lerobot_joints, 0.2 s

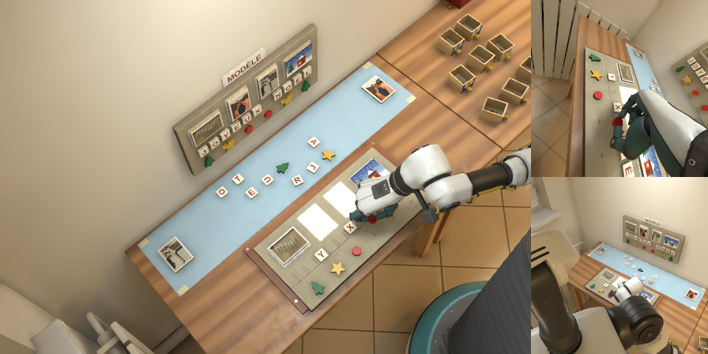R joints -12 22 126 12 -75 16, 379 -302 48, 0 -1 -100, 100 -5 0, 8, tips 17 31 107, 18 63 108, 7 45 63, -10 43 56, -22 42 51. Torso joints 370. Base. Camera 623 213 1298, -2 -48 -88, -98 19 -8
{"j1.pos": -11.8, "j2.pos": 21.8, "j3.pos": 126.1, "j4.pos": 11.9, "j5.pos": -74.9, "j6.pos": 15.9, "grip.pos": 8, "thumb_x.pos": 17.4, "thumb_y.pos": 31.1, "thumb_z.pos": 106.7, "index_x.pos": 17.8, "index_y.pos": 62.6, "index_z.pos": 108.0, "middle_x.pos": 6.6, "middle_y.pos": 45.1, "middle_z.pos": 62.8, "ring_x.pos": -10.0, "ring_y.pos": 43.2, "ring_z.pos": 56.2, "little_x.pos": -21.9, "little_y.pos": 41.6, "little_z.pos": 51.4, "t1.pos": 370.4, "forward.pos": 0.0, "left.pos": 0.0, "turn_left.pos": 0.0}

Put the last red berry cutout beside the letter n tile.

{"j1.pos": -11.6, "j2.pos": 16.3, "j3.pos": 125.3, "j4.pos": 10.8, "j5.pos": -74.5, "j6.pos": 9.6, "grip.pos": 0, "thumb_x.pos": 18.2, "thumb_y.pos": 34.6, "thumb_z.pos": 105.1, "index_x.pos": 18.7, "index_y.pos": 59.1, "index_z.pos": 106.4, "middle_x.pos": 6.6, "middle_y.pos": 44.6, "middle_z.pos": 64.8, "ring_x.pos": -9.9, "ring_y.pos": 42.2, "ring_z.pos": 57.7, "little_x.pos": -20.9, "little_y.pos": 41.1, "little_z.pos": 52.3, "t1.pos": 370.4, "forward.pos": -0.2, "left.pos": 0.0, "turn_left.pos": 0.0}
